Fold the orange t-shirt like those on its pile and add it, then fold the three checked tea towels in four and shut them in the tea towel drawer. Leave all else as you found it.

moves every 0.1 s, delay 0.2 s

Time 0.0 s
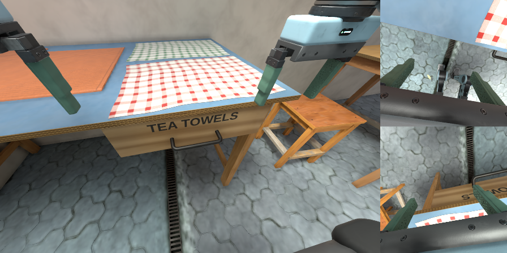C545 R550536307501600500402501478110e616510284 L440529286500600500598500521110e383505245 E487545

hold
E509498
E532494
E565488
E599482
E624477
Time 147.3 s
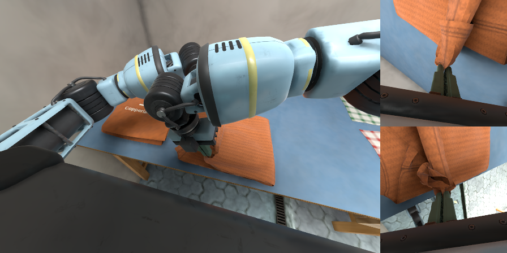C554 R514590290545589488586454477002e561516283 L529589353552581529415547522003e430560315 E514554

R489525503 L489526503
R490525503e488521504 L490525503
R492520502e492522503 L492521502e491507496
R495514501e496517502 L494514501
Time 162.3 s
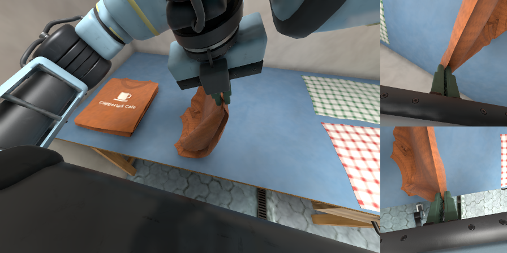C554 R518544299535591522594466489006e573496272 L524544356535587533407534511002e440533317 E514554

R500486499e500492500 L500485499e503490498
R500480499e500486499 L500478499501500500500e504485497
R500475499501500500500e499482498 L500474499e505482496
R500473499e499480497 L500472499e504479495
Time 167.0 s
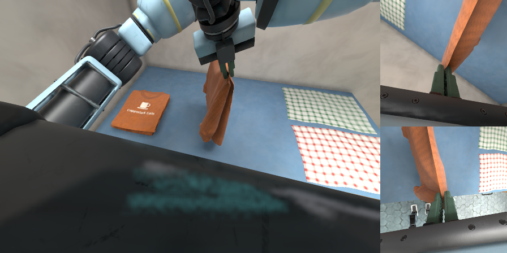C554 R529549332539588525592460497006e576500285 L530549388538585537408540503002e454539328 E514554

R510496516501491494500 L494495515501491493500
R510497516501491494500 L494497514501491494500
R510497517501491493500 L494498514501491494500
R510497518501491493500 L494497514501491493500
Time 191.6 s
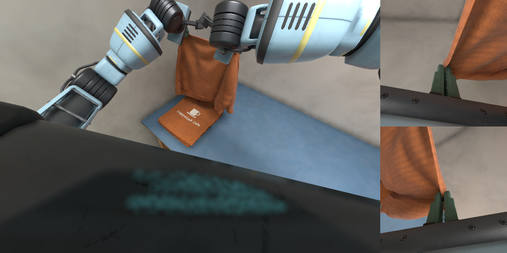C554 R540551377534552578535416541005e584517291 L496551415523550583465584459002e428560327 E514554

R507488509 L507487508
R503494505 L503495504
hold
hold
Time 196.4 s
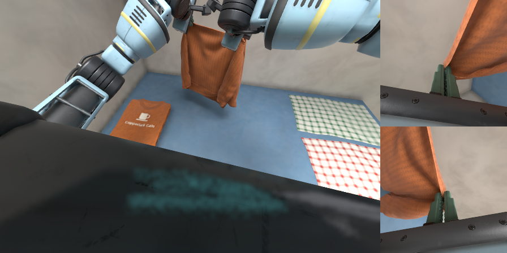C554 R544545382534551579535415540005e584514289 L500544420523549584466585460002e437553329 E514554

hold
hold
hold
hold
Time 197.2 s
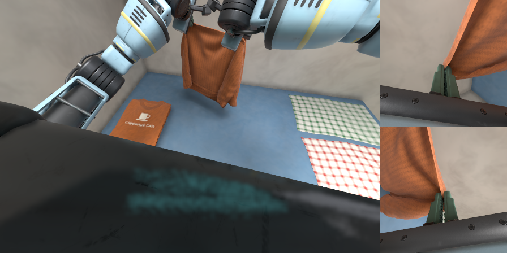C554 R544545382534551579535415540005e584514289 L500544420523549584466585460002e437553329 E514554

hold
hold
hold
hold
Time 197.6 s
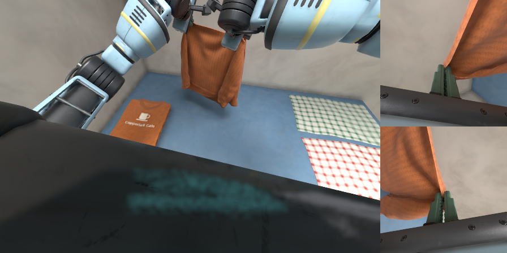C554 R544545382534551579535415540005e584514289 L500544420523549584466585460002e437553329 E514554

hold
hold
hold
hold
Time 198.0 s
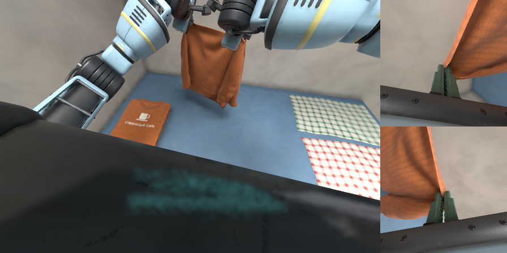C554 R544545382534551579535415540005e584514289 L500544420523549584466585460002e437553329 E514554

hold
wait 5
R497499493499502502500 L501500496499502502500
R495499485498504504500 L502499491498505504500
R491498477496507506500 L503499487496507506500
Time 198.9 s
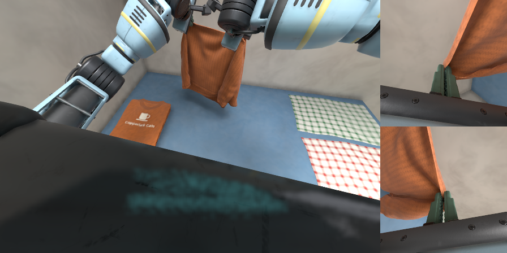C554 R544545381534552578535416540005e584514289 L500544420523549584465585460002e436553329 E514554

R489499472495509507500 L504500485495508507500
R487500470495509507500 L505500483495509508500
R488500471495509508500 L504500483495509508500
R487500472495509508500 L504500484495509508500
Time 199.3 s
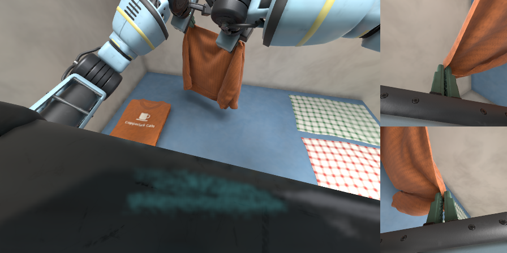C554 R540544371537559572547422541005e583512289 L502544414527556578454579459002e435551329 E514554

R486500472494509508500 L503500484495509508500
R486500473494509507500 L503500484495510508500
R486500475495510507500 L502500485495510508500
R485501476495510508500 L502501485495509508500
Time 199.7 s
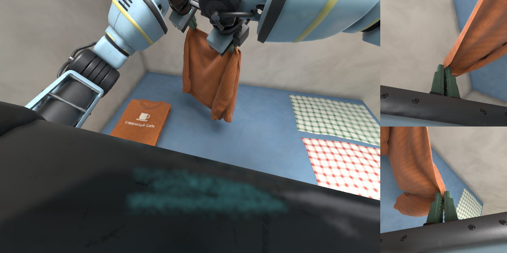C554 R535544359538569562561431539005e581510289 L503544407530565570439569461002e435549330 E514554

R485501476495509508500e491492499 L502502485494509508500
R486501477495509508500e490486496 L501501486494509508500
R485501478495509508500e489485495 L500500486495509508500
R484501479494509508500 L500500486495509508500
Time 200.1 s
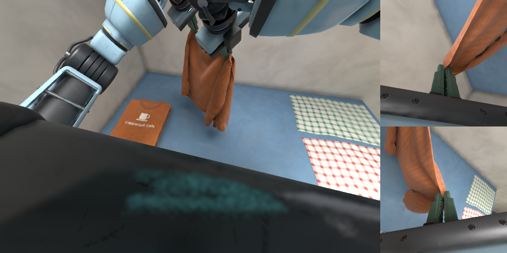C554 R528545349538577552573441534005e577509289 L504545400531574560426558466002e435546329 E514554

R484501481494509508500 L499503487495509508500
R485501483495509508500 L498501488495509508500
R485501483496509508500 L498500488496509508500
R483501483497509509500 L497500488497509509500
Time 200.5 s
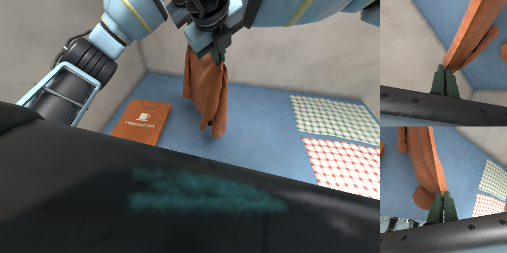C554 R522545341534585540584453527005e573505289 L504546395529581551416547473002e436543330 E514554

R481501484498508510495 L496501488499508510500
R480501486499508510500 L496501489500508511500
R479502487500508510500 L495502489500508511500
R478502488500508511500 L495502489500508510500
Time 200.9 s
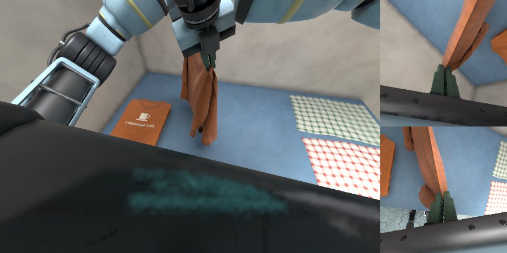C554 R514546334527590534592466518003e571506289 L503546390523586545408534483002e436540330 E514554

R476502488500508511500 L495503489500508510500
R475503488499508511500 L495503490500508510500
R475503489499508510500 L495503490500508510500e497491500
R476503491500508510500 L495503491500508511500e495487499
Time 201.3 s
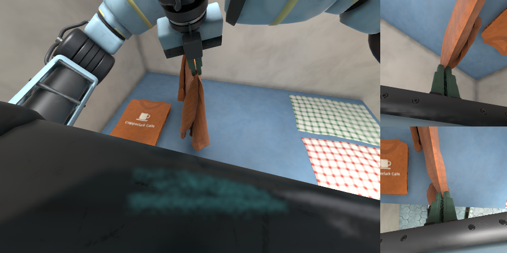C554 R504547329516594531598481506003e568507290 L501547385515589542402519494002e436539330 E514554

R476504491500508511500 L495503491500508511500e494485499
R477505492500508511500 L495504491500508510500e494485498
R478505492499508511500 L495505492500508510500e495486498
R478504493500508510500 L495504493500508510500e497486498
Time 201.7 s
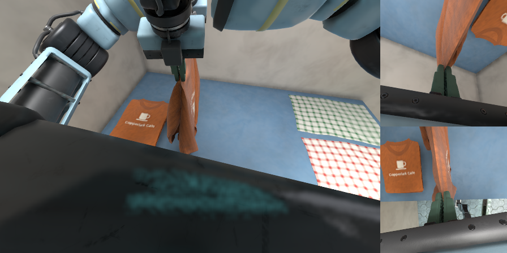C554 R494549325505595530600497494003e565509291 L498548381506591541400503506002e434534329 E514554

R480506495499508510500 L495507494499507511500e499491499
R482506496500508511500 L495506494500508510500e499491499
R484507497500508511500 L495507495500508510500e498490498
R485511498501506510500 L494511497501505510500e499493498
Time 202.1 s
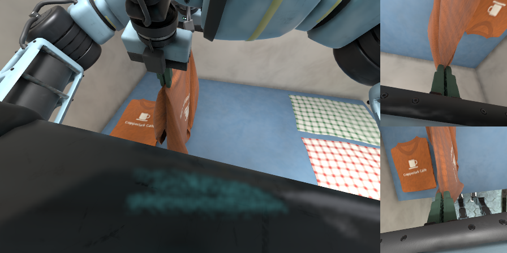C554 R485551322494595529598512482003e562512292 L496551378496591541402488518002e432529329 E514554

R486519499501503510500 L492519498501503511500e499496499
R487528500502501511500 L490529500502502510500e496500500
R490535500502500510500 L489536501502500509500e496507501
R494535499502500508500 L493535500502500508500
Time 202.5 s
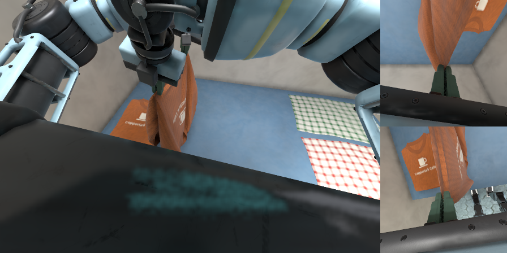C554 R478558322482593532593527476003e563516294 L493558377485589543407473524002e432526328 E514554

R501531498501500505500 L499530498502500505500
R512526496 L511526495501500502500
R523522494500500500500 L523523493500500500500
R531521492500500499500 L532521491500500499500
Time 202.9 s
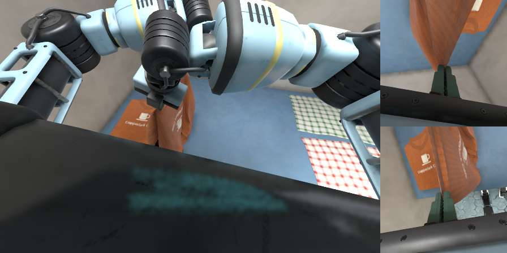C554 R477572321472590534590536477003e568526296 L491572377477586545410464523002e431530329 E514554

R534521491500500498500 L534521491500500498500
R532521491499500497500 L532522491499500497500
R529522492498500496500e522505495 L529523492499500496500
R527524493498500495500 L527523492499501495500
